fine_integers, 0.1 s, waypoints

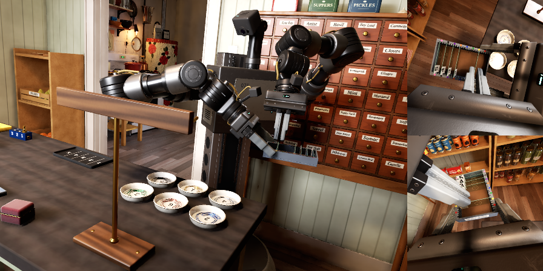R 551 -162 169, 47 67 -58, 82 -58 0, 86. L 546 -140 197, 34 -24 -91, -57 -82 0, 6. Camera 1209 -581 378, -92 31 -25, 30 95 10
55099,-16230,16873,-21895,-11368,-11388,8578,54605,-13978,19727,28143,-8874,6193,614

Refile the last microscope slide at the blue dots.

55109,-16195,16850,-21842,-11365,-11428,7614,54651,-13970,19156,28209,-8930,6093,807
